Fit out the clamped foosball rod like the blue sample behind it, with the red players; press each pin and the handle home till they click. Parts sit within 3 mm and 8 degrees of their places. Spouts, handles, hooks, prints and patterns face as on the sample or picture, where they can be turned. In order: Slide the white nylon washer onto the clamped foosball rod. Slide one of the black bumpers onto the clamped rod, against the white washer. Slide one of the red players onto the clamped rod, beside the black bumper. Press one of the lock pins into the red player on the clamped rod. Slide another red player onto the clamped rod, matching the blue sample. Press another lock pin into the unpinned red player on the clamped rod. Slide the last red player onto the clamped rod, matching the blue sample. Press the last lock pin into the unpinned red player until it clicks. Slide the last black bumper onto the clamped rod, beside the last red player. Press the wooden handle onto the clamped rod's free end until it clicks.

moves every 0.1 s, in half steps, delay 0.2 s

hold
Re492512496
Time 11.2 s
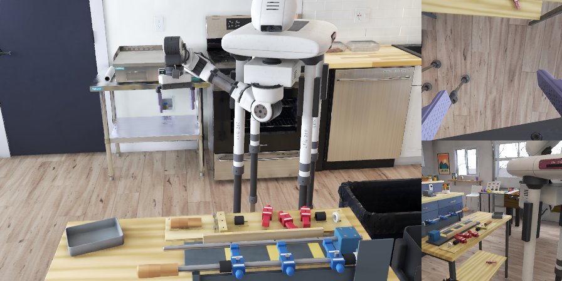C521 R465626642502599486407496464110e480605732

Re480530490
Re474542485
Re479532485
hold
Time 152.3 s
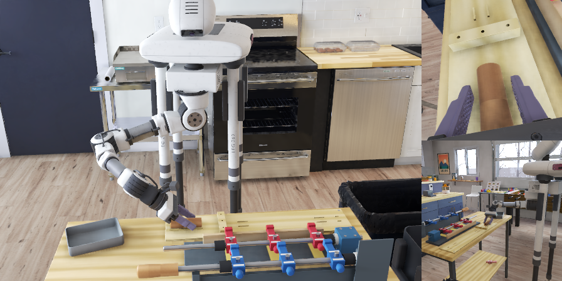C521 R481701569576565506508500400048e394662646

hold
hold
hold
hold
R500500500500500500490
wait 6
R500494500
R500488500
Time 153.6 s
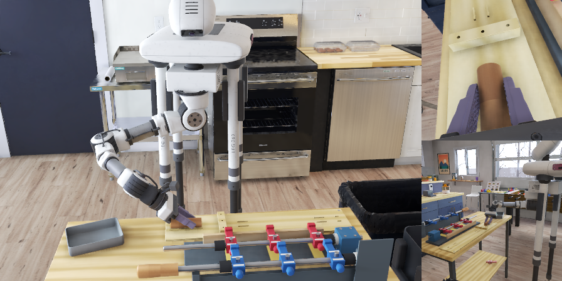C521 R481701569576565506508500400030e394662646

R496476495
R490468490
R481464477
R471466464
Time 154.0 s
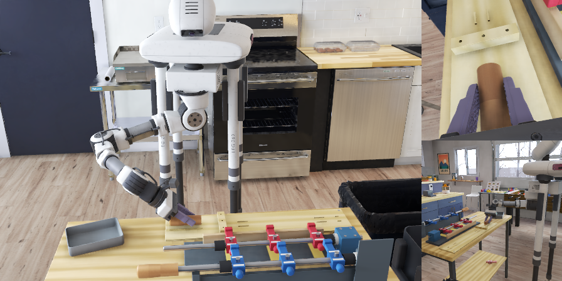C521 R480696568576565506508500400030e394660645

R458472446
R446480433500500497500
R439488423
R436492420
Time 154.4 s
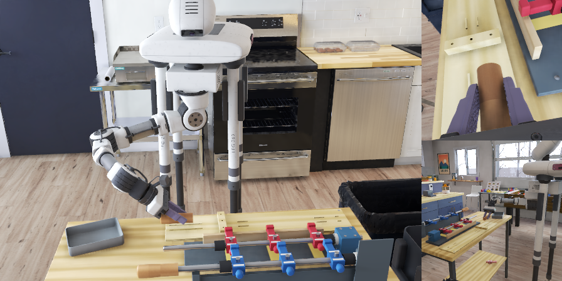C521 R472690557577564506508500400030e396657639

R435494419
R435496419499502498500
R442502421
R454508427500500500500
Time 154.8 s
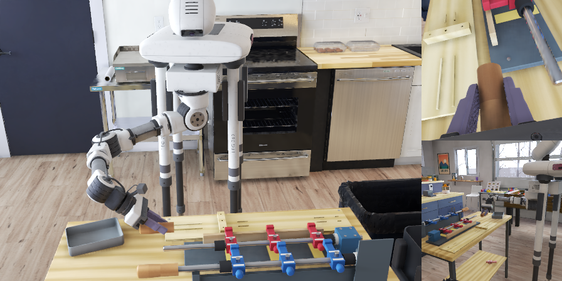C521 R459688542577563507508500400030e400656630

R469512438
R485516449
R498518464
R507516475
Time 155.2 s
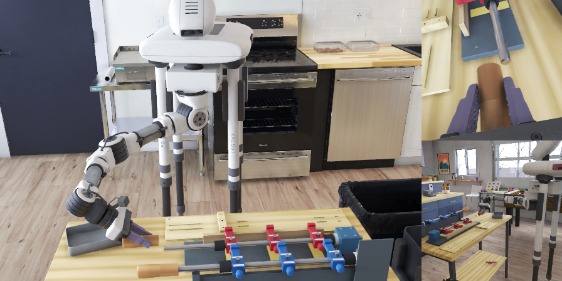C521 R451690527578562507508500400030e410654615

R509510486
R508506494
R504502499
hold
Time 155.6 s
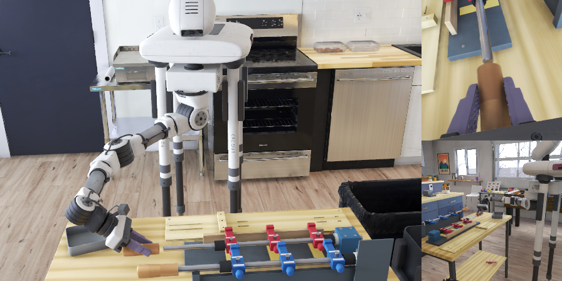C521 R452693523578563506508500400030e416654609

R500500500
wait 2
R503500500
R506500501
R508500501
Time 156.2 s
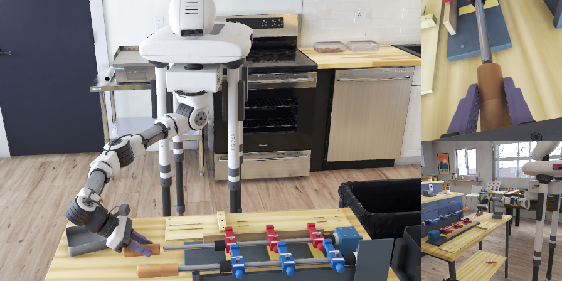C521 R453693523578563506508500400030e415654609

R511498502500500497500
R516498501
R521500502500500500500
R527500503e496496501
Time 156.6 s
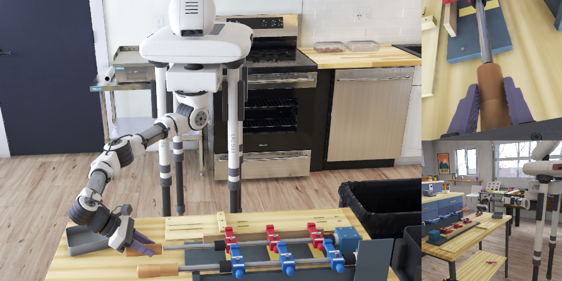C521 R455693523578562506508500400030e415655610

R531500502e497496502
R533498501
R532500503
R530500503
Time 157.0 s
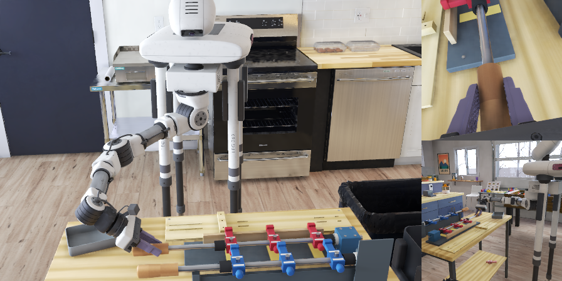C521 R460693523578562506508500400030e415655610

R527500503
R520500500
R513500501
hold
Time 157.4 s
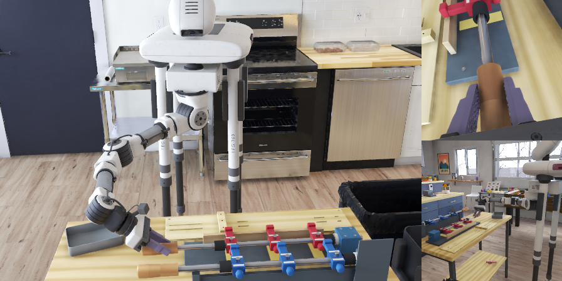C521 R466693524578563506508500400030e414655611

hold
R506500501
R503500500
R500500500
R498500501
hold
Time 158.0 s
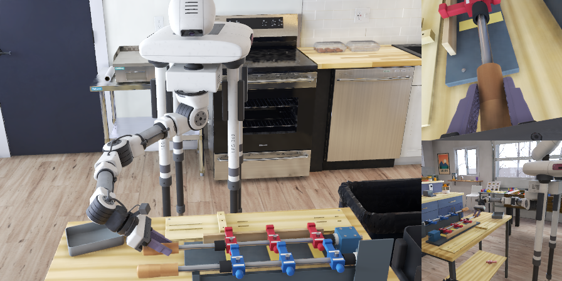C521 R466693524578563506508500400030e414655610

R500500500
hold
hold
hold
hold
R497500500
hold
hold
R496500501500500500525
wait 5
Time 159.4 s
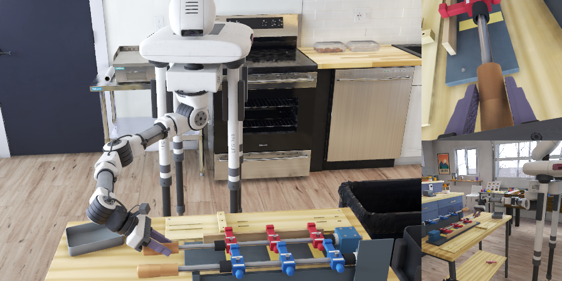C521 R466693524578562506508500400048e414655611

R500494500
R497486500
R493472500
R487456502
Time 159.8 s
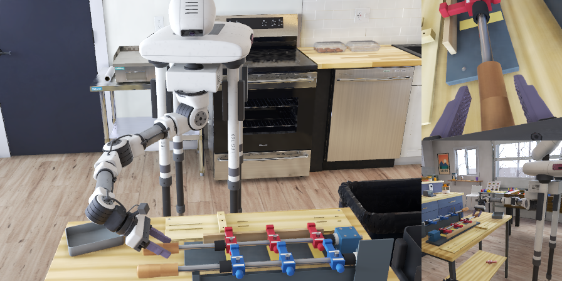C521 R466692524578562506508500400055e414655611

R480442507
R473434515
R470432520
R469436525
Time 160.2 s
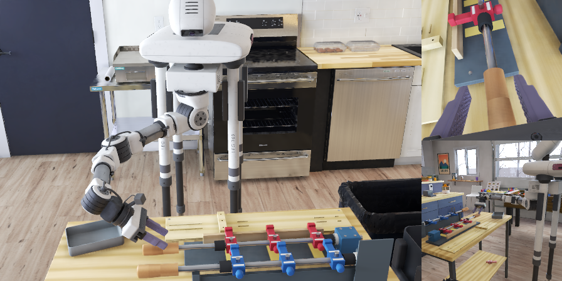C521 R463683525578562506508500400055e413651611

R474450522
R480466517
R490480510
R495492504
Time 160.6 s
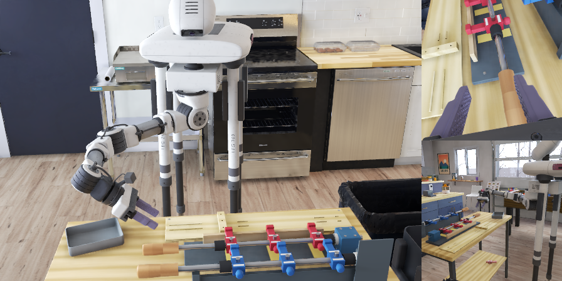C521 R456669530578563506508500400055e408644616

hold
hold
hold
hold
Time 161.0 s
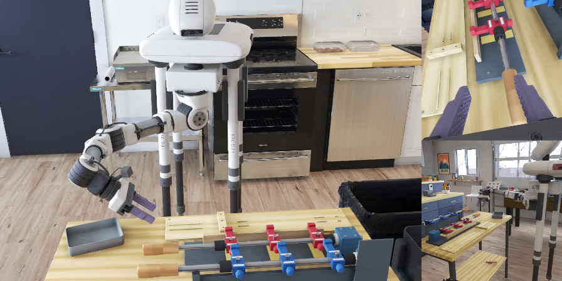C521 R455668530578562506508500400055e408644617

hold
hold
hold
hold
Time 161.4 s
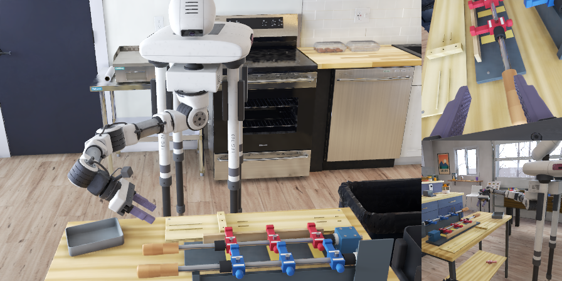C521 R455668530578562506508500400055e408644616

hold
hold
hold
hold
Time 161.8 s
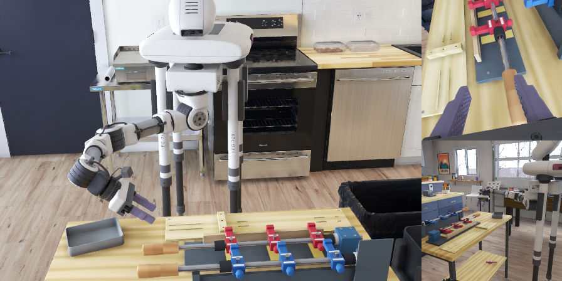C521 R455668530578562506508500400055e408644616

done
